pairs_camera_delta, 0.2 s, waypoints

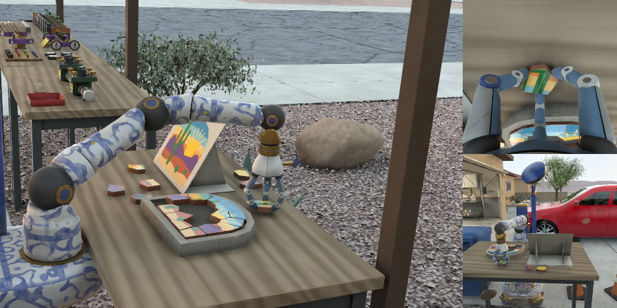R 96 140 1858, -6 95 30, -12 29 -95, 45, tips 0 -29 146, 27 15 146, -28 16 146. Base. Camera 709, 6 -95 -30

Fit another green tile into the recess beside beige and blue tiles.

position x=-1 y=-21 z=-8 rotation rx=+0.1 ry=-1.9 rz=-0.6 grip=-15 thumb thumb_x=+0 thumb_y=+16 thumb_z=-6 index index_x=-20 index_y=-11 index_z=-9 middle middle_x=+21 middle_y=-12 middle_z=-9 | base forward=+0 left=+0 turn_left=+0.0
